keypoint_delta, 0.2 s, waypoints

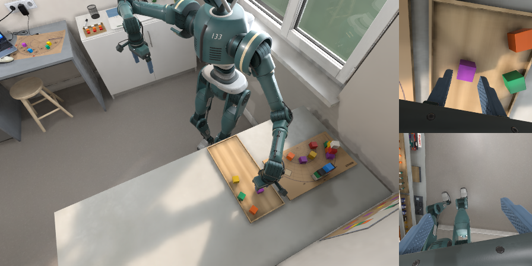R -308 695 880, 0 100 0, -72 0 70, 110. L 268 985 335, 0 100 0, -93 0 -36, 42. Base. Camera 1050, -3 83 55, 100 3 0

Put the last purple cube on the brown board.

R500500500 L498504500500501498499501498 B500500500
